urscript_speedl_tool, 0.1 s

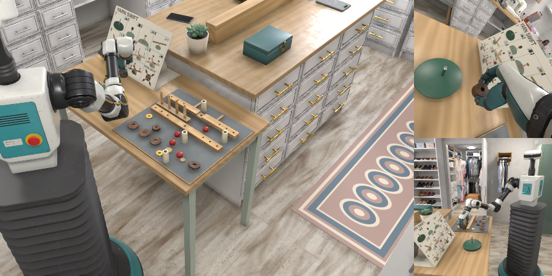R -371 1141 1659, 1 100 0, -30 0 95, 32, tips 15 23 124, 24 70 125, 6 70 125, -10 43 56, -22 42 51. Base. Camera 2088, 1 69 73, 100 -2 0

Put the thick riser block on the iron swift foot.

speedl(in_tool([-0.001, 0.001, -0.004, 0.00, 0.00, 0.00]), a=5)
rq_move(209)
set_thumb([0.000, 0.000, 0.000])
set_index([0.000, 0.000, 0.000])
set_middle([0.000, 0.000, 0.000])
set_ring([0.000, 0.000, 0.000])
set_little([0.000, 0.000, 0.000])
set_base([0.011, 0.080, 0.23])
